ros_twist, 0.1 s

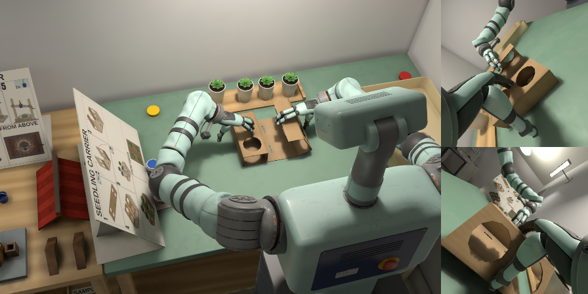R 521 -69 60, 1 49 -87, 2 87 49, 81, tips 12 -20 99, 18 91 102, 3 89 105. L 523 111 57, 0 -11 -99, 2 99 -11, 81, tips 13 14 102, 18 -92 103, 3 -91 105. Base. Camera -426 414 1363, 57 -15 -81, -24 -97 1

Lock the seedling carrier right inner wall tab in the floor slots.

right_twist: {linear: {x: 0.000, y: -0.003, z: -0.001}, angular: {x: 0.00, y: 0.00, z: 0.00}}
right_gripper: {position: 0.081}
right_thumb: {thumb_x: 0.000, thumb_y: -0.064, thumb_z: -0.020}
right_index: {index_x: 0.000, index_y: 0.000, index_z: 0.000}
right_middle: {middle_x: 0.000, middle_y: 0.000, middle_z: 0.000}
left_twist: {linear: {x: 0.000, y: 0.000, z: 0.000}, angular: {x: 0.00, y: 0.00, z: 0.00}}
left_gripper: {position: 0.081}
left_thumb: {thumb_x: 0.000, thumb_y: 0.000, thumb_z: 0.000}
left_index: {index_x: 0.000, index_y: 0.000, index_z: 0.000}
left_middle: {middle_x: 0.000, middle_y: 0.000, middle_z: 0.000}
cmd_vel: {linear: {x: 0.000, y: 0.000}, angular: {z: 0.00}}
